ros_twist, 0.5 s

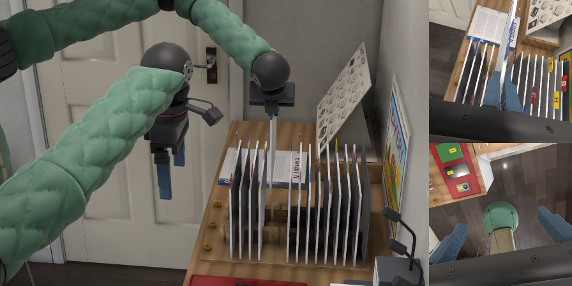R 625 -147 488, 0 0 -100, 0 -100 0, 110. L 772 385 385, -1 64 -77, 100 2 0, 4. Base. Camera 869 -1155 1081, -14 88 -46, 99 15 -2

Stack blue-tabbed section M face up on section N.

right_twist: {linear: {x: 0.000, y: 0.002, z: 0.000}, angular: {x: 0.00, y: 0.00, z: 0.00}}
right_gripper: {position: 0.110}
left_twist: {linear: {x: -0.036, y: 0.163, z: 0.134}, angular: {x: 0.03, y: 0.27, z: -0.42}}
left_gripper: {position: 0.000}
cmd_vel: {linear: {x: 0.000, y: 0.000}, angular: {z: 0.000}}
